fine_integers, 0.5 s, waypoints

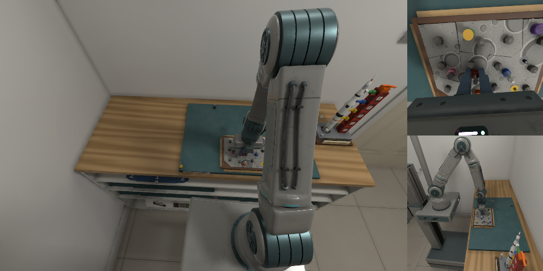R 413 19 45, 0 0 -100, 9 -100 0, 14. Base. Camera -7 157 756, 57 6 -82, 10 -99 0
41328,1858,4486,-31342,-1391,-35,1396,0,0,0

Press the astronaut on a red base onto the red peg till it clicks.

41345,1864,4639,-31339,-1370,17,0,4,0,-1
